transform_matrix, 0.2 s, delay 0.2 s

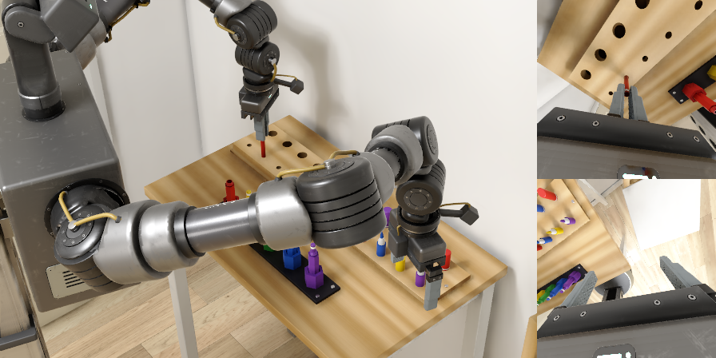R 563 -320 213, 0 0 -100, 0 -100 0, 110. L 520 316 102, 0 0 -100, -68 -73 0, 9. Base. Camera 7 -1245 1316, 24 73 -64, 93 -35 -5
right matrix: 1.000 0.000 -0.001 0.563 0.000 -1.000 0.000 -0.320 -0.001 0.000 -1.000 0.213; gripper: 0.110
left matrix: 0.732 -0.681 0.000 0.520 -0.681 -0.732 0.000 0.316 0.000 0.000 -1.000 0.102; gripper: 0.009
base: 0.000 0.000 0.000

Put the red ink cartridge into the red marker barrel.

right matrix: 1.000 0.000 -0.001 0.564 0.000 -1.000 0.000 -0.320 -0.001 0.000 -1.000 0.213
left matrix: 0.733 -0.680 0.002 0.519 -0.680 -0.733 0.000 0.316 0.001 -0.001 -1.000 0.124; gripper: 0.006
